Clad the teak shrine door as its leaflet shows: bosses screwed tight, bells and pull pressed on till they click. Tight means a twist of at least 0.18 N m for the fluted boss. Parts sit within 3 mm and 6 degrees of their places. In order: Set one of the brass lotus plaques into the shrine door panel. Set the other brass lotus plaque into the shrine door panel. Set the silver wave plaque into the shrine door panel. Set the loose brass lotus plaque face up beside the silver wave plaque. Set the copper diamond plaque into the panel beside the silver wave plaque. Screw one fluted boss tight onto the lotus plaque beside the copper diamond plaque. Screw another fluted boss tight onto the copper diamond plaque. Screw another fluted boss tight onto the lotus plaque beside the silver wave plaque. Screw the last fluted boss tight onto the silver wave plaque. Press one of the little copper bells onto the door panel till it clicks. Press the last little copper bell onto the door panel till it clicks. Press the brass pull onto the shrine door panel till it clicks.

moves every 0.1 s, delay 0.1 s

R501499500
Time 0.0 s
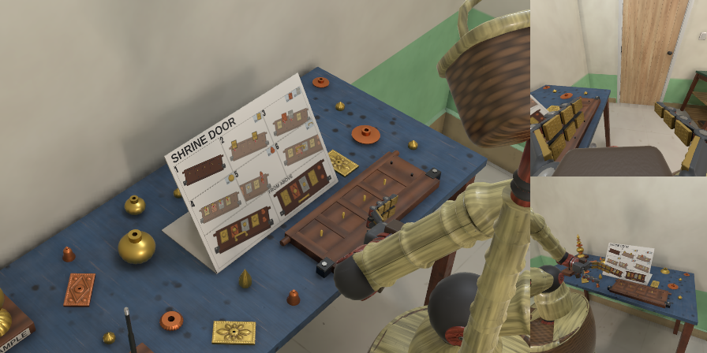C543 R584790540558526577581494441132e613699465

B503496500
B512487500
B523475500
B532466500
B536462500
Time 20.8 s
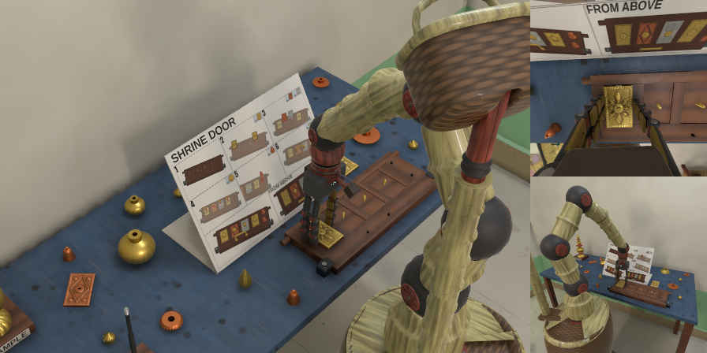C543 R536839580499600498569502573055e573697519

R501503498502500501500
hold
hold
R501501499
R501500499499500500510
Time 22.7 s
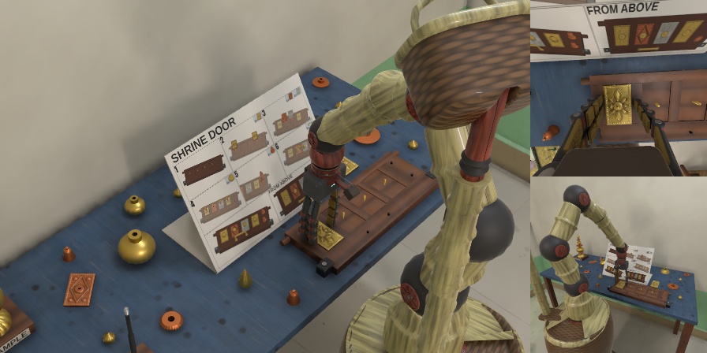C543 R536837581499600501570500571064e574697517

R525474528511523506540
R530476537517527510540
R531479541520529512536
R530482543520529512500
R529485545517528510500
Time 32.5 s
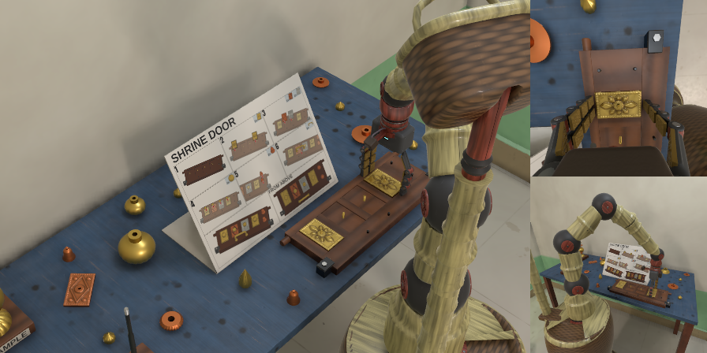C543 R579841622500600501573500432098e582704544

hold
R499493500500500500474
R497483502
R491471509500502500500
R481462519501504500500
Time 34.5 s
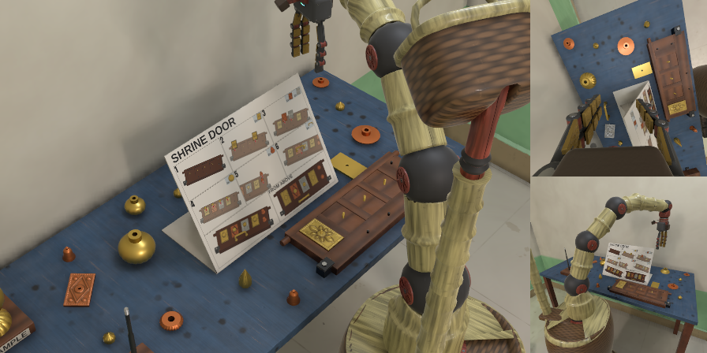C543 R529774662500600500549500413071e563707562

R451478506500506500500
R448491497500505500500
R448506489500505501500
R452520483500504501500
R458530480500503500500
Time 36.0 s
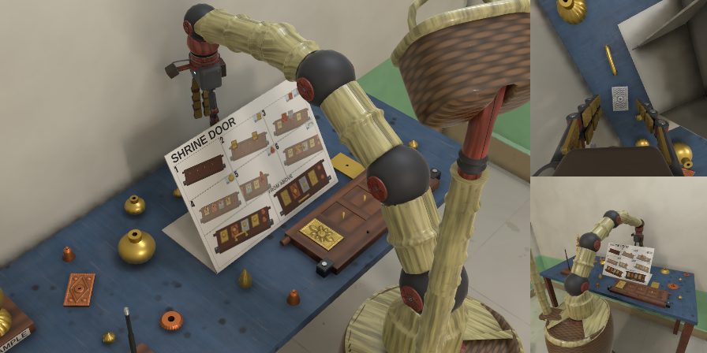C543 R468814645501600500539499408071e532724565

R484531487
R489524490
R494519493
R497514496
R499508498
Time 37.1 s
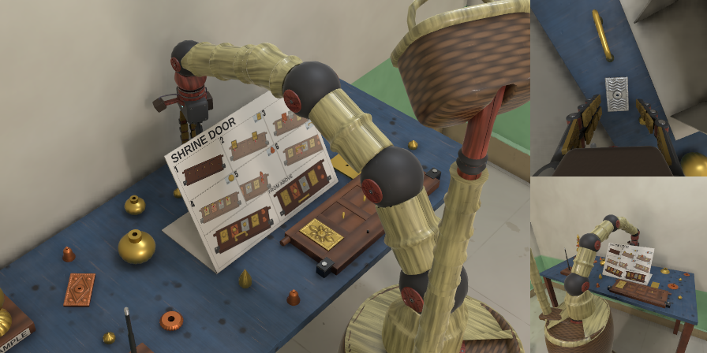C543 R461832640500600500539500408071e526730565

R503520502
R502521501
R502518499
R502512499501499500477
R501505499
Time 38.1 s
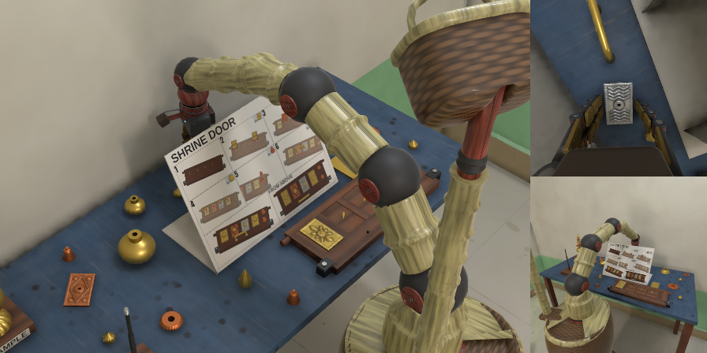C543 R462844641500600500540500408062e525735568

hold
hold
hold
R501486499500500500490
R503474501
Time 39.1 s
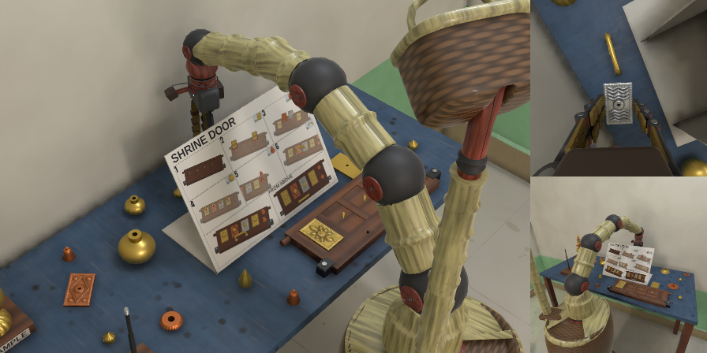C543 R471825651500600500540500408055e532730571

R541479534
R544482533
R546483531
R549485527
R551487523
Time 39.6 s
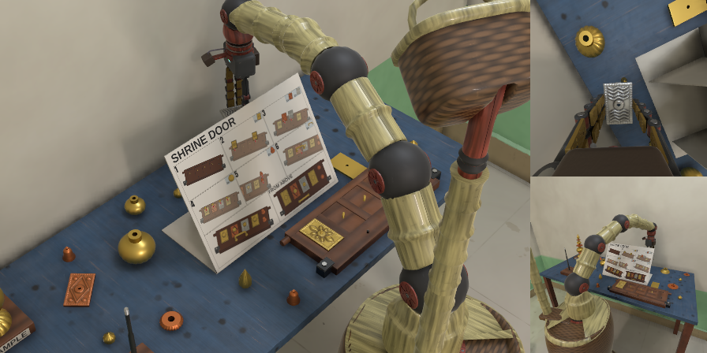C543 R494816669500600500540500408055e543729578

R553487517
R555488512500503500500
R556489505500513500500
R557491498500524499500
R556492489501530499500
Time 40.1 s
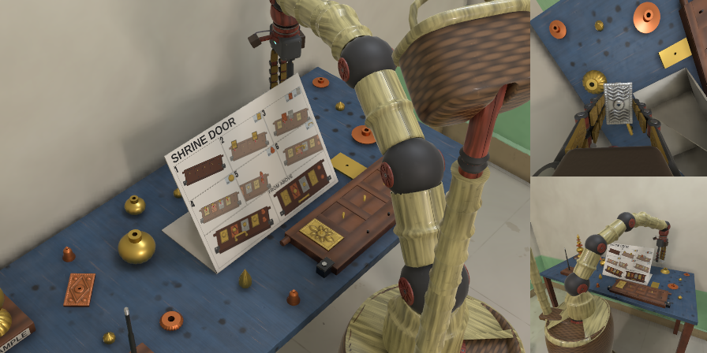C543 R519812676499600500532500405055e555725579

R554493480500531499500
R550496471500531499500
R546498465500530499500
R539501458500530499500
R533501453500531499500
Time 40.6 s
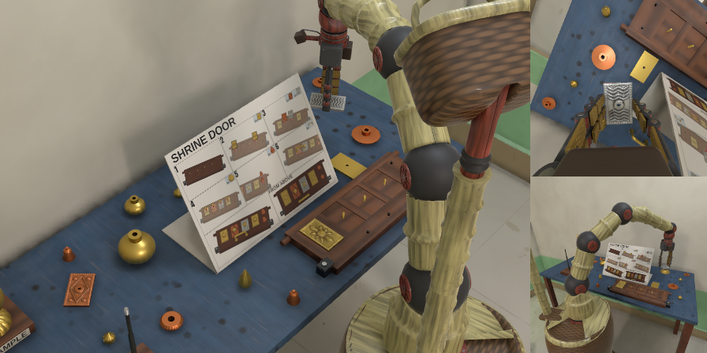C543 R547810665500600501478501403055e568712567

R527504449499531499500
R522505447499528499500
R518508445499519499500
R514509444499510499500
R511511444
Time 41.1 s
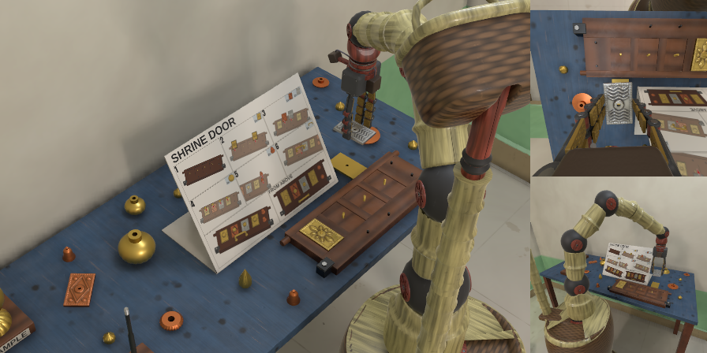C543 R561814639500600502434502425055e576700545

R509513446
R507516451
R504518459
R502519471
R502518481
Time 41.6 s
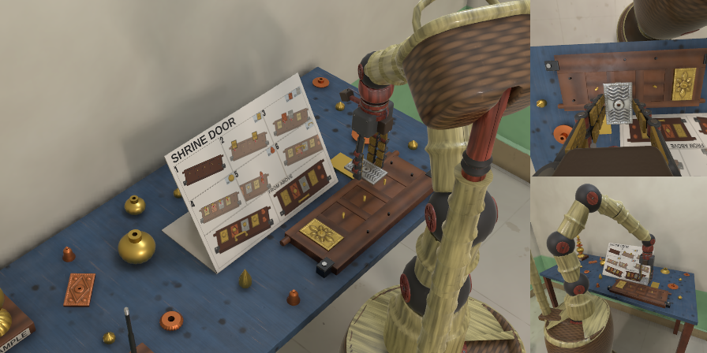C543 R565823613501600501432502427055e579696528

R501515490
R501512495
R501507498
R501503499
R500500499
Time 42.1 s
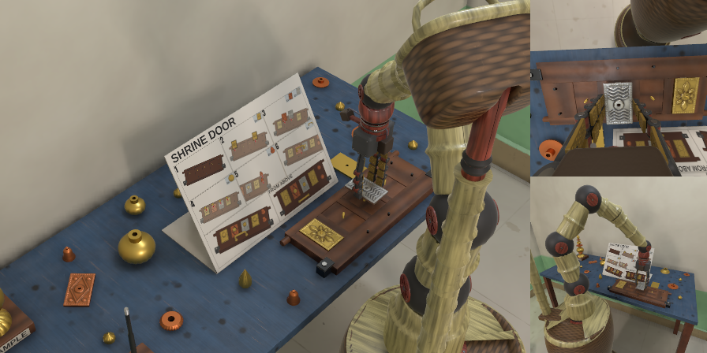C543 R565831608501600500432501427055e578697528

hold
R500499498
hold
hold
hold
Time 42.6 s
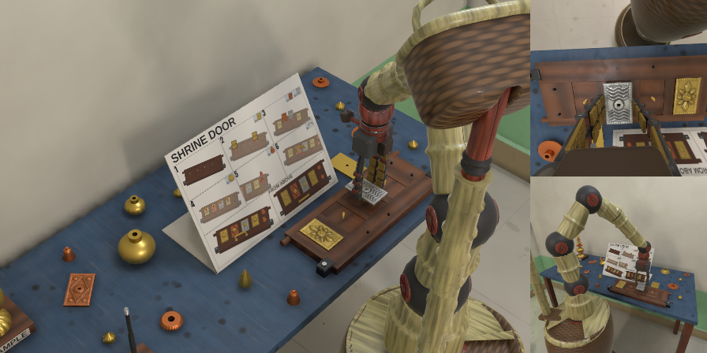C543 R565832608501600501432501427055e578697529

R500502499499500501500
R499505500498500501500
R499506500498500501500
R499505500498500500500
R500506498498500500500
R501508498498500500500
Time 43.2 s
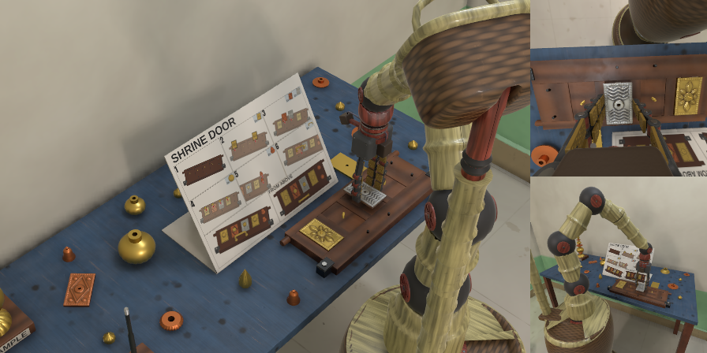C543 R565835608500600497432498427055e578699533

R501508498
R500505498
R500502499
hold
R500500501
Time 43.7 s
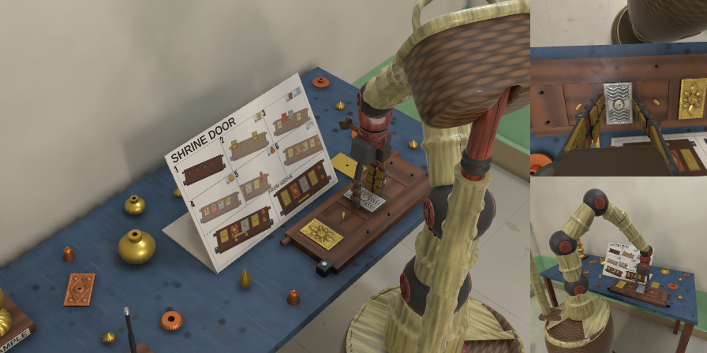C543 R565839608500600495432497427055e577700536

R500500503
R500500502502500500500
R500501500504500500500
R500501499505500500500
R500501499503500500500
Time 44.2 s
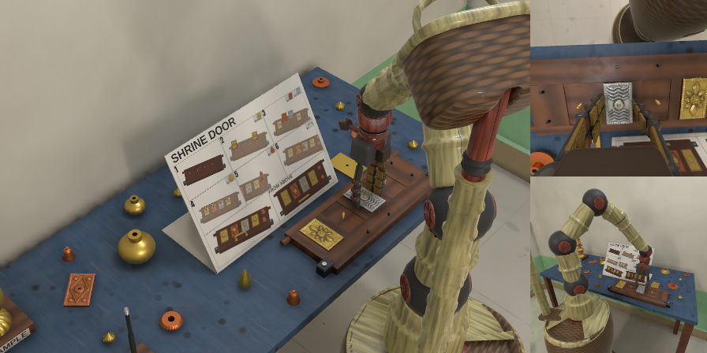C543 R565839608500600498432499427055e577700535

hold
R500500499
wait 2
R500500499500500500510
R500500499500500500509
hold
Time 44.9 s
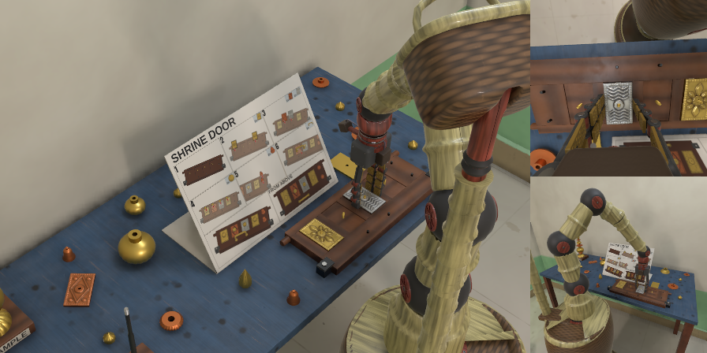C543 R565839608501600501432501427055e577700533

hold
hold
hold
R501493499
R501482499
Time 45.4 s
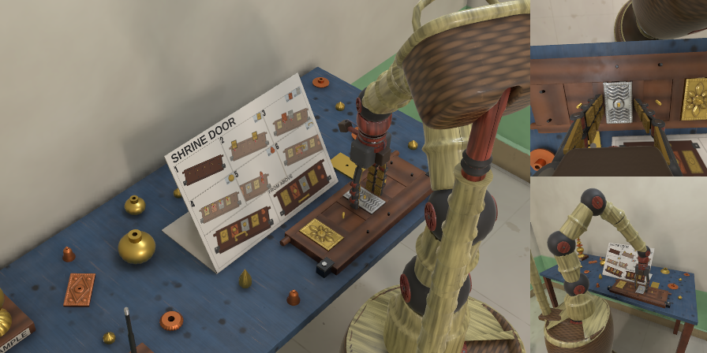C543 R565839608501600501432501427064e577699533

R499470507
R497463519
R496468534
R494481547499500500500
R494495551
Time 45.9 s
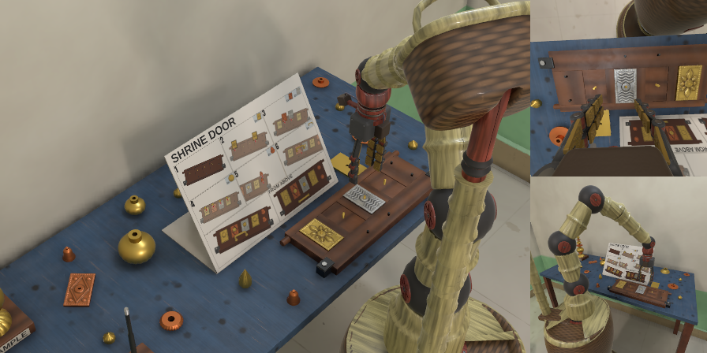C543 R563824621501600501432501427064e577698536

R494502547
R496506536
R497509524501500501500
R499512513
R500512505
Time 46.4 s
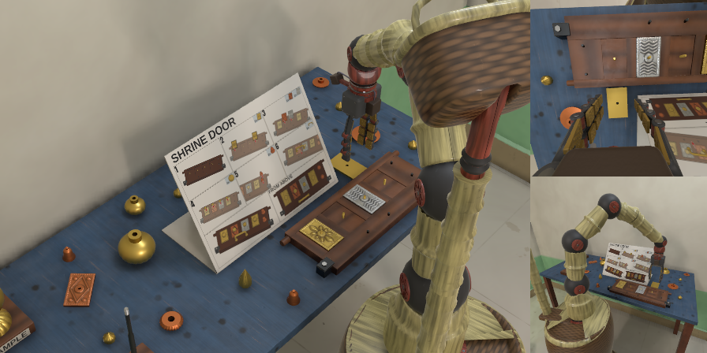C543 R561829639500600499432499427064e575705552

R500509500
R500505498
R500502498
hold
hold
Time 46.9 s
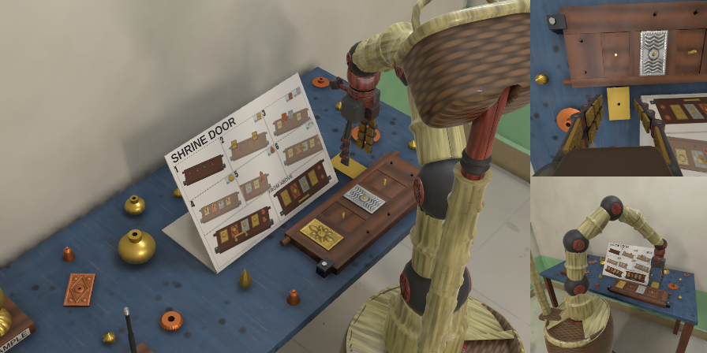C543 R561832639500600500432500427064e574706554

hold
R499509500
R498520500500499500500
R498525500
R499520500501499500484
R501514498501500500500
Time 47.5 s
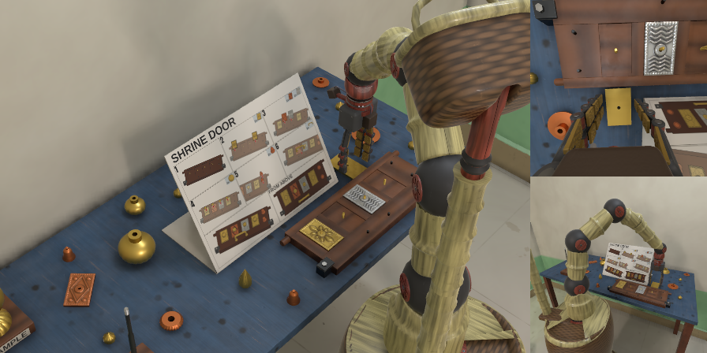C543 R560840640500600500432500426064e574709557

R501507498
hold
hold
R500498499
hold
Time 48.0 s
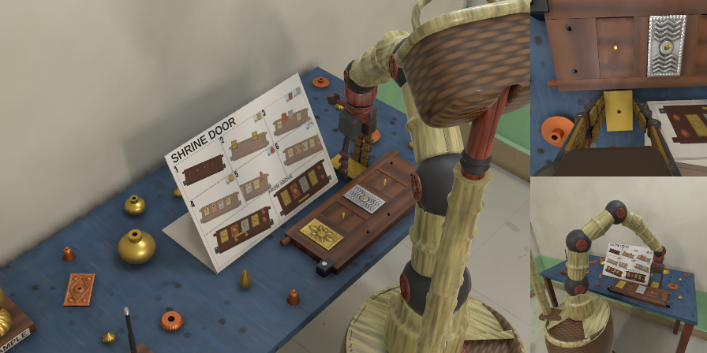C543 R560844640500600500432500426055e573711559

hold
hold
R500498499500500500490
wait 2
R502489500
R506479503
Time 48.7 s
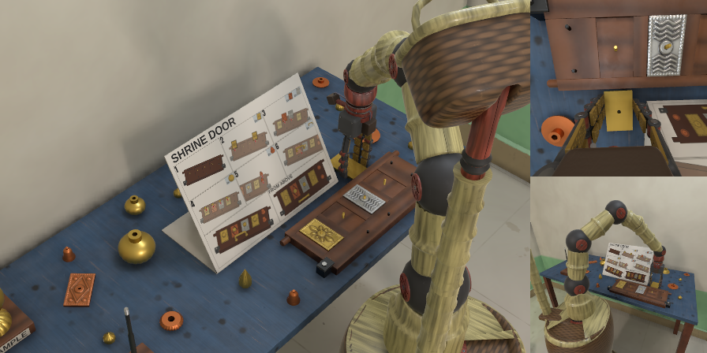C543 R560844640500600500432500426055e573711559

R519474510
R533476516
R545481517
R550485512500501500500
R552489504
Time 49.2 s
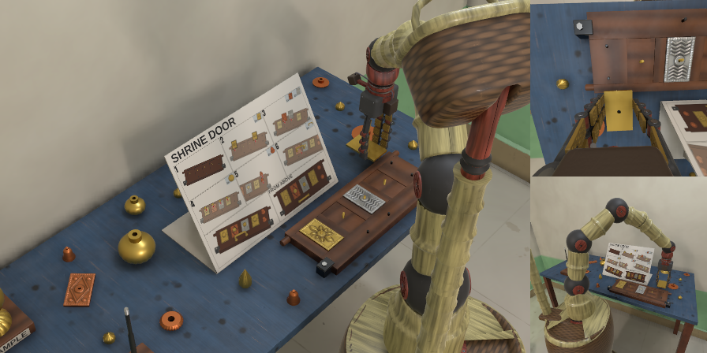C543 R578832647499600500432499427055e581709559

R552491498
R552493493
R553496490
R553498490500501499500
R553500490
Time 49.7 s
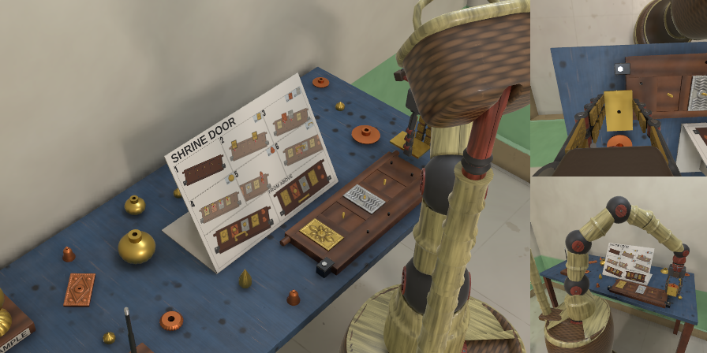C543 R603830644500600500432500427055e590707557

R552501491
R550503493501501500500
R544505495
R536507497
R526509499
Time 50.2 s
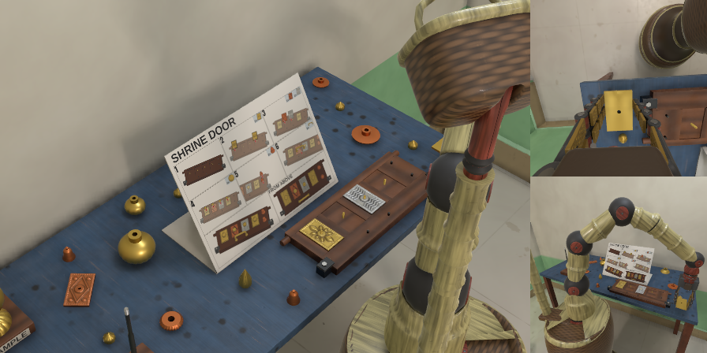C543 R628833641499600500430500428055e601709557

R518510500
R509510499
R503508498
R500504498
R500502499
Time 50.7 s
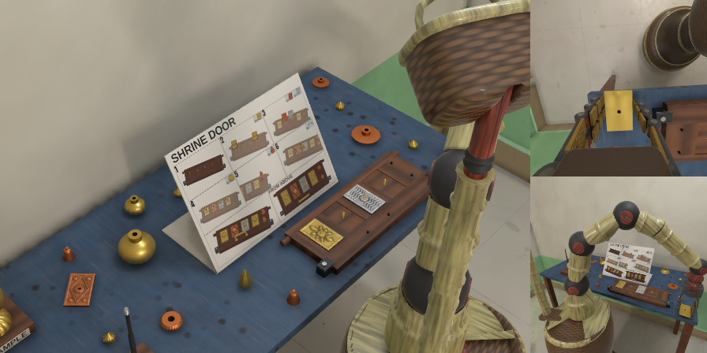C543 R635838641500600500430500428055e605712560

R500500499
R500500499
hold
hold
hold
R504505495
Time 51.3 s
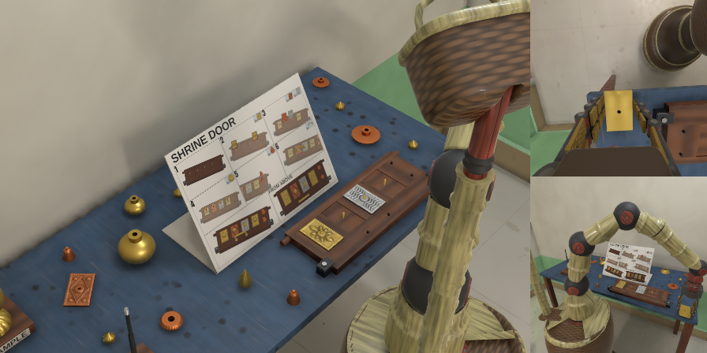C543 R635839641500600500430500428055e605712560

R508511492
R509512491499500500500
R507508493
R503505495
R502503496500500500511
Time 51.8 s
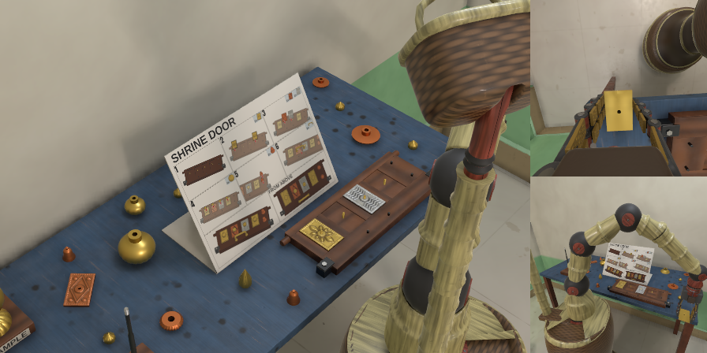C543 R638844639500600500431500428055e607714561

R501503496
hold
hold
hold
Re500510499
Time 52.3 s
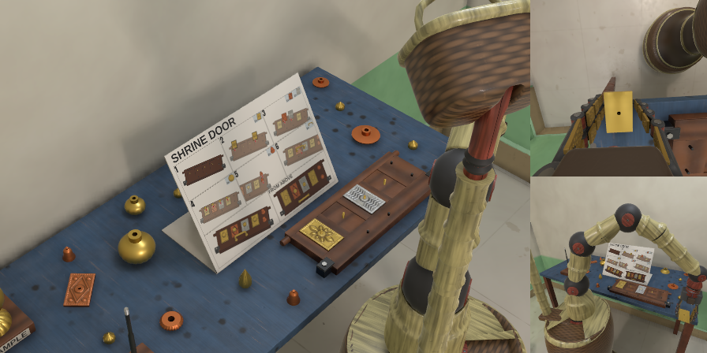C543 R638845638500600500431500428066e607714561

R500498499500500500468
R500488499
R501477499502498502500
R503469497507491506500
R505469494512484511500
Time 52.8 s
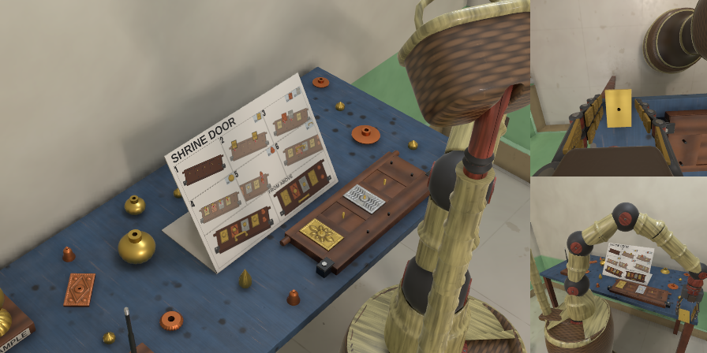C543 R638838638497600503435500424064e607711556

R507476494517480513500
R508485494519479513500
R507491494521479512500
R507494493522479511500
R508496493524480510500
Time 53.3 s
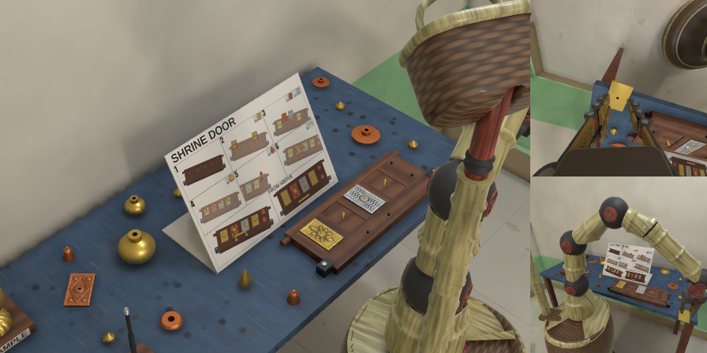C543 R641831635472592527462516409034e612709546

R508497493525481509500
R508499492526482508500
R507501492527483506500
R508502492528485505500
R507503492528486504500
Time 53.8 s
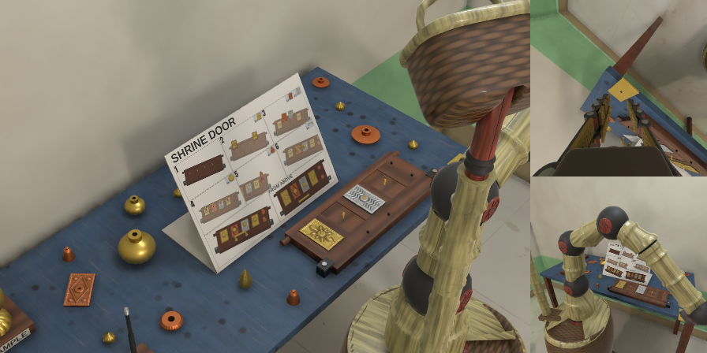C543 R646831631446565553490557419034e626718541

R507504492529487504500
R507506492530489503500
R507508491531491502500
R506510491532492502500
R505513492532494501500
